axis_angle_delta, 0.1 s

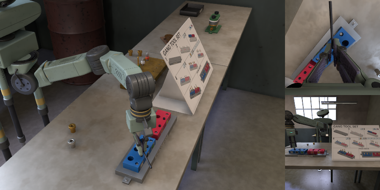R 832 -147 93, 0 0 -100, -76 -65 -1, 3. Base. Camera 1118 -765 767, -34 75 -56, 91 41 -1

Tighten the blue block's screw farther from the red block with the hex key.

position: -0.1 -0.2 -0.3; rotation: -0.01 0.01 -1.00 30.5; gripper: 0.0
base: 0.0 0.0 0.0
